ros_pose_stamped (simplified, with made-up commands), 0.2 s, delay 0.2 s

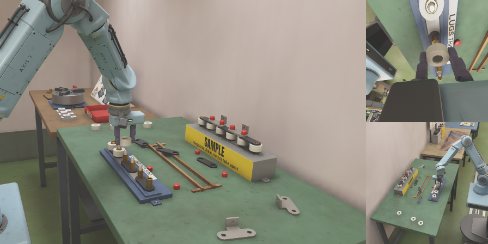R 473 142 100, 0 1 -100, 100 -2 0, 38. Base. Camera 133 -800 454, 50 82 -28, 86 -50 5
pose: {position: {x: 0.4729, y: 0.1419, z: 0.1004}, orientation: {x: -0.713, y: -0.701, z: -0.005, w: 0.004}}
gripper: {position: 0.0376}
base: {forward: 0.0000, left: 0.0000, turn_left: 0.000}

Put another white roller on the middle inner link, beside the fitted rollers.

pose: {position: {x: 0.4735, y: 0.1418, z: 0.0913}, orientation: {x: -0.715, y: -0.699, z: -0.005, w: 0.004}}
gripper: {position: 0.0283}
